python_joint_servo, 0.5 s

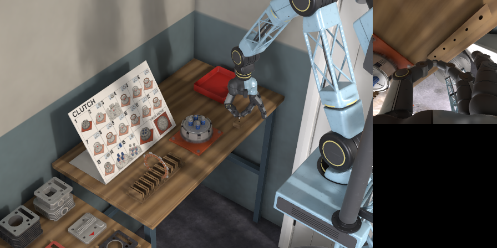R joints 13 24 -3 125 3 32 116, 560 -137 72, 0 1 -100, -69 -72 0, 7, tips 0 -16 176, 30 94 176, 0 14 177, -30 94 176. Torso joints 487. Base. Camera -359 1367 1486, 48 -60 -65, -78 -63 1
arm.servo_j([0.232, 0.411, -0.045, 2.175, 0.044, 0.561, 2.028])
arm.gripper.move(0.007)
arm.move_thumb(0.000, -0.016, 0.176)
arm.move_index(0.030, 0.094, 0.176)
arm.move_middle(0.000, 0.014, 0.177)
arm.move_ring(-0.030, 0.094, 0.176)
torso.move(0.487)
base.move(0.000, 0.000, 0.000)

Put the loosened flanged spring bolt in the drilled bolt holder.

arm.servo_j([0.204, 0.430, -0.079, 2.172, 0.065, 0.546, 2.123])
arm.gripper.move(0.000)
arm.move_thumb(0.000, -0.007, 0.171)
arm.move_middle(0.000, 0.001, 0.172)
